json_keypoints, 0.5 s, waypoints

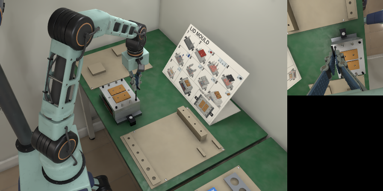R 387 278 173, 0 -2 -100, -98 -22 1, 4. Base. Camera 115 -566 1059, 23 64 -73, 94 -33 1
{"arm": {"points": [387.0, 280.4, 293.1, 398.3, 281.1, 173.0, 375.1, 275.8, 173.1]}, "base": [0.0, 0.0, 0.000]}

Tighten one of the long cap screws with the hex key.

{"arm": {"points": [390.0, 280.4, 290.9, 394.0, 269.4, 171.1, 382.2, 285.5, 170.9]}, "base": [0.0, -0.1, 0.000]}
